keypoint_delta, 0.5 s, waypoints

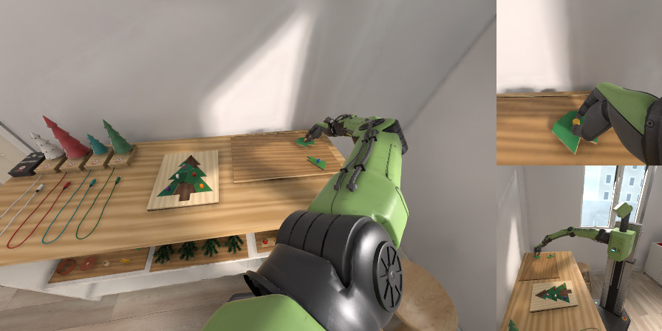R 301 515 691, -54 84 9, 18 1 98, 3, tips 15 33 124, 17 58 126, 7 44 65, -10 41 58. Base. Head -49 46. Camera 558, 0 72 70, 100 0 0

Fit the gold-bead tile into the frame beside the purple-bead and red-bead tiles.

R497468524499494543503491532t501513496i502486494m500501498r500501498 B501500500
